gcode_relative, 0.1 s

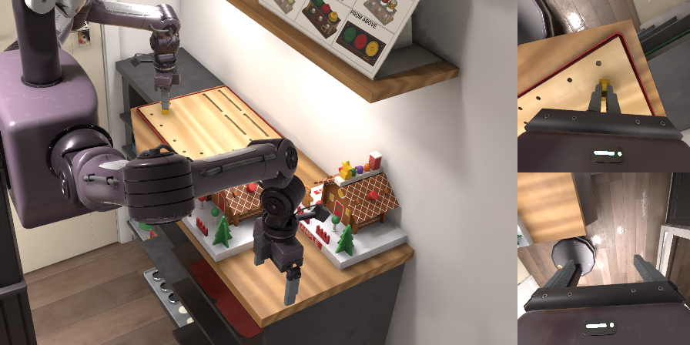R 363 -399 192, 0 0 -100, 0 -100 0, 110. L 510 516 50, 0 -1 -100, 52 85 0, 8. Base. Camera -181 -1216 1169, 42 69 -59, 88 -48 6

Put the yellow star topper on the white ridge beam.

T2 G91 G1 X0.1 Y0.1 Z3.0 A0.0 B0.0 C0.0 S0.0
